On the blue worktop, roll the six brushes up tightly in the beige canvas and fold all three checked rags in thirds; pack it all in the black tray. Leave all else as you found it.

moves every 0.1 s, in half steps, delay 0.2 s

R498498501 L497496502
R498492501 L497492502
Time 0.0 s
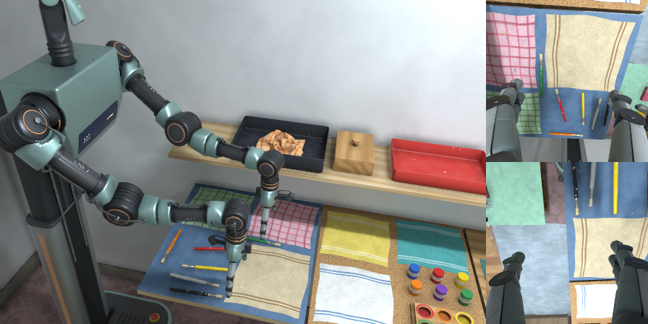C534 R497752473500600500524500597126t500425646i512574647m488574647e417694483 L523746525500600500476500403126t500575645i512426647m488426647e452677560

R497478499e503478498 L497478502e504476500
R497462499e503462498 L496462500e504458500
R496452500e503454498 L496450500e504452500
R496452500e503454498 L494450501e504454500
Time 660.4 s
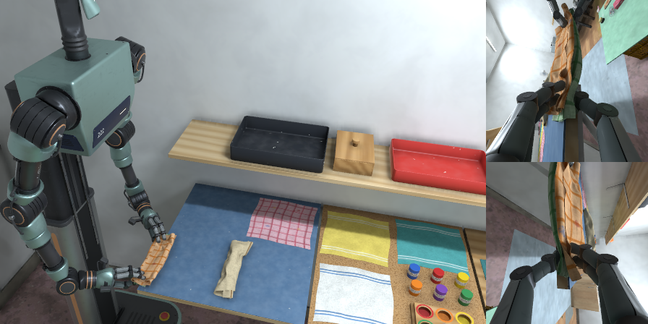C534 R413796505591527531531405492008t500487646i512509648m488515648e345703490 L424797552549518415476597507005t500510647i512491649m488484648e386707602

Rt500507499 Lt500481490i500517492m500517493
Rt500508496i500490496m500492497 Lm500517493
Rt500513493i500484493m500487495
Rt500517490i500480491m500483493
Rt500517491
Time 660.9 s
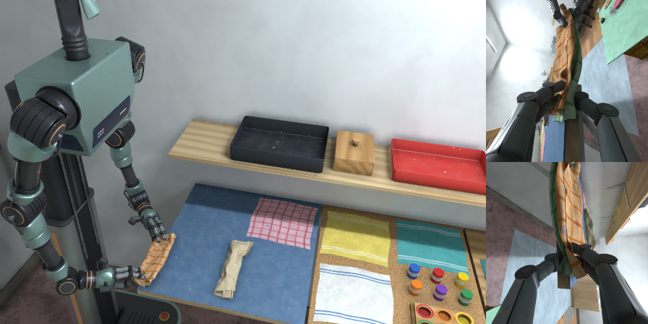C534 R413796506591528531531405492004t500491646i512510649m488515648e345703490 L424796552549518415476597506003t500508646i512491648m488486648e386707602

hold
Rt500516492
R502502499499500503500t500514493i500482493m500485495 L502502499499500503500t500484492i500516493m500515494
R506502499501500506500t500507496i500490495m500490497 L504502500501500506500t500492495i500509495m500511496
R506502499502500508500t500497500i500500498m500497499 L504500500502500508500t500503498i500499497m500503498
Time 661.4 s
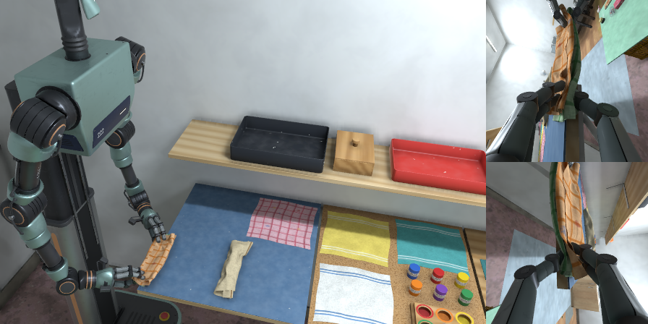C534 R413796506591527531531405492003t500492645i512510649m488514647e344702490 L424796552549518415476597506003t500508646i512491648m488486648e386707602

R508500498501500506500t500494500i500504498m500499499 L506500499502498508500t500506499i500496498m500501499
R506500499503500512500t500493500i500505498m500500499 L504500500503500512500t500507500i500495499m500500499
R504498500505500520500t500494500i500505499 L503498498506500522500t500506501i500495500
R501496502506500527500t500495500i500504500m500499499 L500496500507500528500m500501499
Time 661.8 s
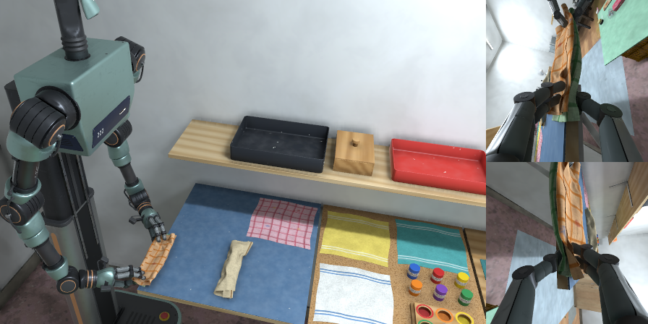C534 R414796505590531532536407491009t500487645i512511647m488515647e341701491 L425797551549521415471595507008t500512645i512489646m488485647e381706604

R500496500507500528500t500498500 L498496501508500530500t500501500
R499496498506500527500t500499500i500502500m500500499 L500496500507500528500t500501500i500498500m500500499
R500496500505500525500m500499499 L500496500507498524500
R500498500506500522500t500498500i500502500m500500499 L500498500506498522500t500502500i500497500m500500498
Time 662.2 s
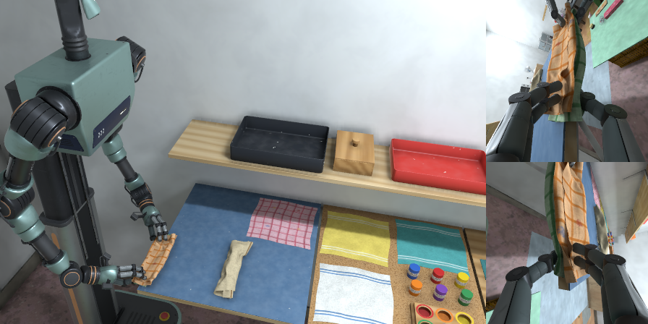C534 R414796506582546534553416487017t500482645i512516646m488518647e333696493 L425796552542535417452587512016t500517646i512485646m488482647e371701606

R500498500505500520500m500499499 L500498500506500522500t500502500
R498498501506500522500t500496500i500504500m500502499 L499498498505500525500t500505500i500496501m500498499
R499498503509500527500i500504500 L497496499505500529500t500504500i500496500m500499499
R500498500507500528500t500495500i500506500m500503499 L498496501507500528500t500505500i500495500m500497499
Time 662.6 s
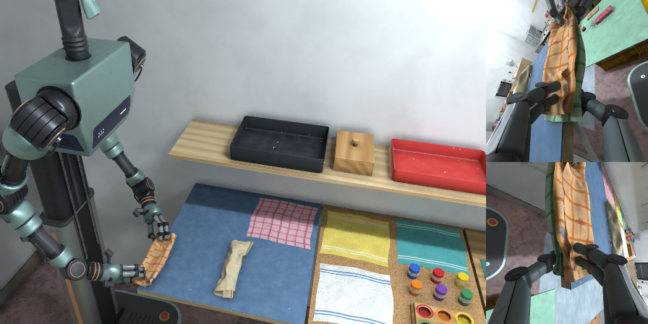C534 R413796506573558535566426485022t500480645i512518646m488521647e330694494 L424796552536546419438577516021t500519646i512482646m488480646e367699607

R497498499505502525500 L498498501508500526500i500496500
R496500500505502520500t500494500i500506500m500504499 L498500501506500522500t500505500i500494500m500495500
R497500502505500516500t500496500m500503500 L496500500503500517500t500504500
R497502502504500514500t500494500i500506500m500505500 L496500500501500513500t500506500i500494500m500494500
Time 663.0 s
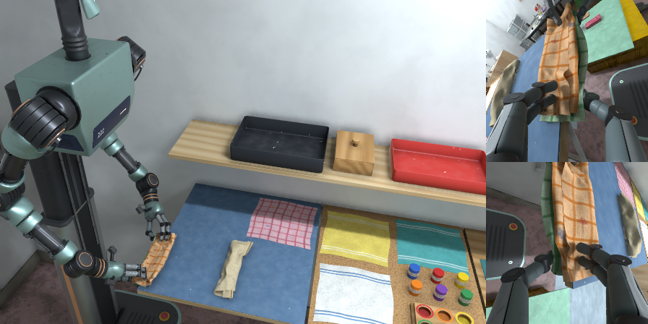C534 R412795506562569538578441481032t500475646i512523646m488526646e329692495 L424795552526556421424562519031t500524646i512477647m488475646e364698608

R496502500503500510500m500504500 L496502500502500511500t500505500
R494504501502500503500t500494500i500506500m500506500 L496502500t500507500i500494500m500494500
R494506501500500496500m500505500 L496504500500500496500i500495500m500495501
R497506502498500492500 L496506500t500503500
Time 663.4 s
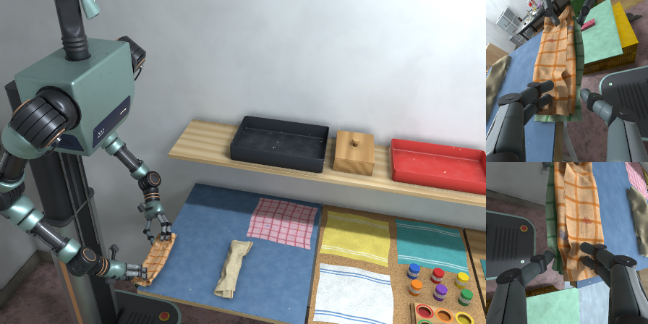C534 R411795506556573539583448480044t500469646i512529646m488533646e329692495 L422796552521559422419555520044t500530646i512471647m488468646e364697609

R500504500 L497504499498500497500
Rm500499501 Lm500501500
Rm500498501
Rm500497501 Lm500503500
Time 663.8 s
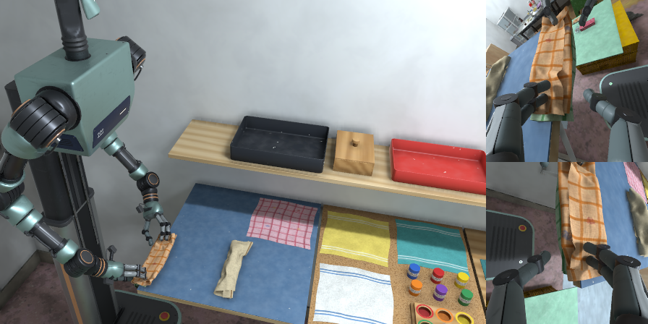C534 R410796506559571539581444480052t500466646i512533646m488537646e329692495 L421797552523558422421558520052t500534646i512467647m488463647e364698608

Rm500496500 L502500499m500503500
Rm500496500 Lm500504500
Rm500496500 Lm500504500
Rm500495500 Lm500505500
hold
Rt500499500i500501500 Lt500501500
R502502499501500502500m500495500 L502500499501500502500
R504502500t500498500i500502500m500496500 L506500499t500502500i500498500
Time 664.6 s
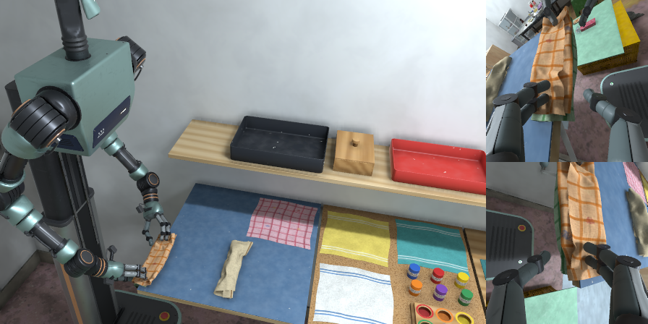C534 R411796506559571538580444480051t500466646i512533646m488535647e329692495 L422796552523557421421558520051t500534646i512467647m488465647e364698608

R508502498500500504500 L508502498500500504500
R512502497501500506500t500498500i500503500m500498500 L511502496501500506500t500502500i500497500m500502500
R514502496t500498500i500502500 L514502496t500502500m500501500
R516504495501500506500t500497500i500503500m500499500 L518502494502500503500t500503500i500497500m500499500
